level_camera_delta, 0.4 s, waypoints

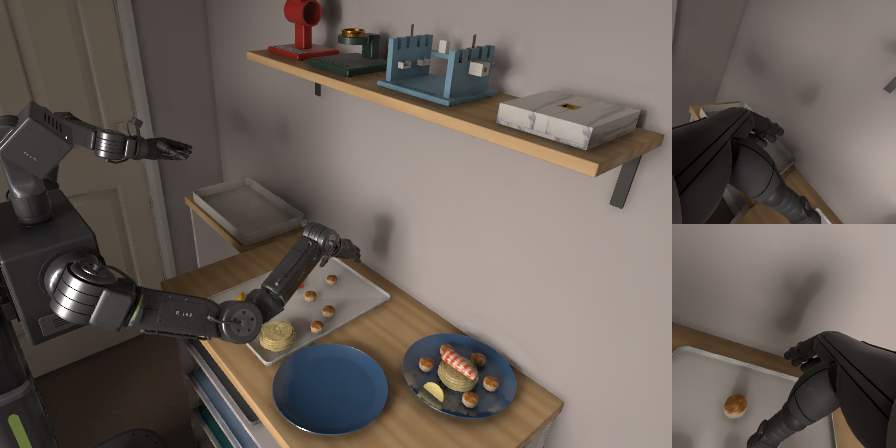R 24 775 1166, -16 90 40, 87 -6 49, 81, tips 13 -10 103, 18 89 104, 3 90 105, -11 90 102, -24 88 86. L -411 508 1288, 93 36 8, 13 -11 -99, 81, tips 13 10 103, 18 -89 104, 3 -89 105, -11 -90 102, -24 -88 86. Base. Camera 903, 1 49 87, 100 -3 0

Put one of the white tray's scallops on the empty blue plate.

R501492510495497493500t500500500i500500500r500500500 L500500500500500500500 B500500500
